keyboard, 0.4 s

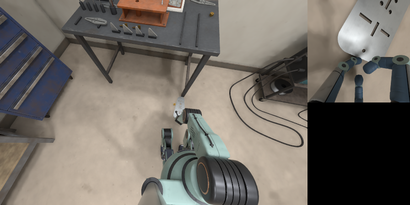R 301 1227 271, 19 95 25, 96 -13 -23, 10, tips 0 0 146, 17 9 108, -16 10 108. Base. Camera 1242, 0 93 37, 100 0 0

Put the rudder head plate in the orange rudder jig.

> d4 r4 w13
